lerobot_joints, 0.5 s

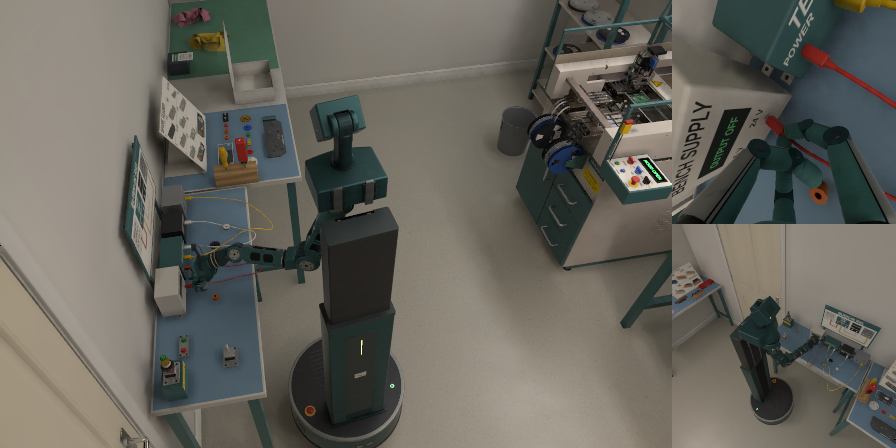R joints -66 13 81 40 -26 138, 255 526 905, 7 55 -83, -10 -82 -56, 16, tips 0 29 106, 9 5 148, -8 5 147. Torso joints 765. Base. Camera -1047 336 2606, 63 -18 -75, -30 -96 -1
{"j1.pos": -65.8, "j2.pos": 12.8, "j3.pos": 81.0, "j4.pos": 39.9, "j5.pos": -26.1, "j6.pos": 138.2, "grip.pos": 11, "thumb_x.pos": 0.0, "thumb_y.pos": 29.4, "thumb_z.pos": 106.3, "index_x.pos": 8.6, "index_y.pos": 5.0, "index_z.pos": 147.6, "middle_x.pos": -7.9, "middle_y.pos": 4.6, "middle_z.pos": 146.9, "t1.pos": 765.4, "forward.pos": 0.0, "left.pos": 0.0, "turn_left.pos": 0.0}

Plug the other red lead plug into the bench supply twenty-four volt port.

{"j1.pos": -66.6, "j2.pos": 15.5, "j3.pos": 76.6, "j4.pos": 41.1, "j5.pos": -24.3, "j6.pos": 136.8, "grip.pos": 14, "thumb_x.pos": 0.0, "thumb_y.pos": 29.7, "thumb_z.pos": 106.5, "index_x.pos": -10.9, "index_y.pos": -6.7, "index_z.pos": 132.5, "middle_x.pos": 11.9, "middle_y.pos": -7.3, "middle_z.pos": 131.4, "t1.pos": 765.4, "forward.pos": 0.0, "left.pos": 0.0, "turn_left.pos": 0.0}
